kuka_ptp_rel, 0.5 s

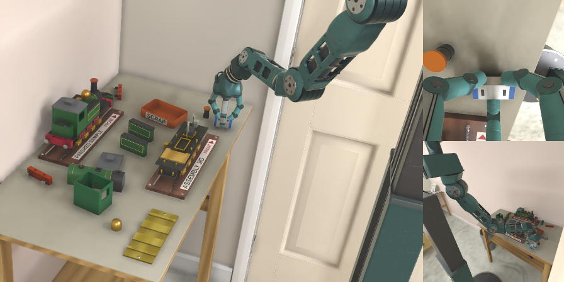R joints 49 25 61 21 -52 146, 427 -352 27, -1 1 -100, -92 38 2, 27, tips 0 -20 151, 17 10 151, -22 13 153. Torso joints 833. Base. Camera 143 1373 1013, 15 -84 -52, -96 -25 12

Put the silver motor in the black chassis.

PTP_REL {A1 -5.79, A2 2.36, A3 10.26, A4 2.12, A5 -24.49, A6 -6.05}
GRIP(11.9)
